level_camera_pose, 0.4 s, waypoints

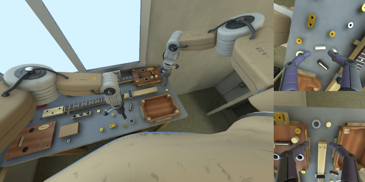R 191 544 437, 0 100 0, 24 0 -97, 58, tips 0 -37 146, 0 37 146. L -104 592 201, 0 100 0, -62 0 78, 47, tips 0 32 146, 0 -32 147. Base. Head -14 57. Camera 647, 0 84 54, 100 0 0
R548636359500600500524500403058t500500500i500500500 L474648300500600500438500578047t500500500i500500500 B500500500 E500500

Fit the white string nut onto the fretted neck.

L474649301500600500437501578047t500500501 B500499500
